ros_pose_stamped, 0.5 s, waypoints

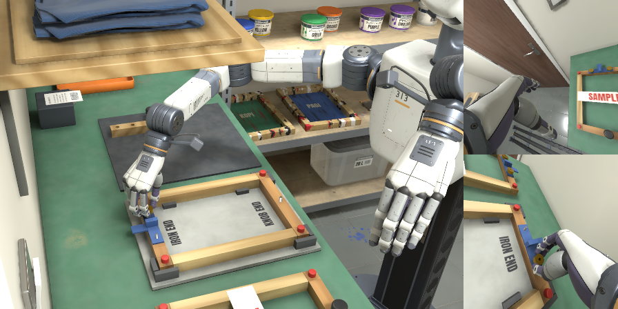R 667 -344 66, 0 0 -100, 93 37 0, 21, tips 15 28 124, 24 63 125, 6 65 125, -10 40 66, -21 39 60. L 611 255 412, 0 0 -100, -97 -24 0, 96, tips 15 12 123, 21 -106 124, 4 -106 125, -13 -107 122, -28 -104 102. Base. Camera 1209 550 924, -56 -62 -56, -76 65 5
right_pose: {position: {x: 0.6668, y: -0.3436, z: 0.0659}, orientation: {x: -0.560, y: -0.829, z: -0.002, w: 0.001}}
right_gripper: {position: 0.0210}
right_thumb: {thumb_x: 0.0153, thumb_y: 0.0280, thumb_z: 0.1242}
right_index: {index_x: 0.0237, index_y: 0.0628, index_z: 0.1253}
right_middle: {middle_x: 0.0062, middle_y: 0.0654, middle_z: 0.1253}
right_ring: {ring_x: -0.0098, ring_y: 0.0400, ring_z: 0.0663}
right_little: {little_x: -0.0211, little_y: 0.0385, little_z: 0.0596}
left_pose: {position: {x: 0.6113, y: 0.2545, z: 0.4115}, orientation: {x: 0.786, y: -0.618, z: 0.002, w: 0.000}}
left_gripper: {position: 0.0960}
left_thumb: {thumb_x: 0.0151, thumb_y: 0.0120, thumb_z: 0.1231}
left_index: {index_x: 0.0211, index_y: -0.1057, index_z: 0.1242}
left_middle: {middle_x: 0.0040, middle_y: -0.1062, middle_z: 0.1253}
left_ring: {ring_x: -0.0125, ring_y: -0.1069, ring_z: 0.1215}
left_little: {little_x: -0.0281, little_y: -0.1044, little_z: 0.1022}
base: {forward: 0.0000, left: 0.0000, turn_left: 0.000}

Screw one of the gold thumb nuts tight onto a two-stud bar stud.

right_pose: {position: {x: 0.6680, y: -0.3445, z: 0.0661}, orientation: {x: -0.789, y: -0.614, z: -0.002, w: 0.001}}
right_gripper: {position: 0.0026}
right_thumb: {thumb_x: 0.0162, thumb_y: 0.0422, thumb_z: 0.1210}
right_index: {index_x: 0.0230, index_y: 0.0554, index_z: 0.1231}
right_middle: {middle_x: 0.0063, middle_y: 0.0586, middle_z: 0.1229}
right_ring: {ring_x: -0.0098, ring_y: 0.0400, ring_z: 0.0638}
right_little: {little_x: -0.0216, little_y: 0.0397, little_z: 0.0580}
left_pose: {position: {x: 0.6115, y: 0.2546, z: 0.4116}, orientation: {x: 0.782, y: -0.623, z: 0.002, w: 0.000}}
base: {forward: 0.0000, left: -0.0001, turn_left: 0.000}
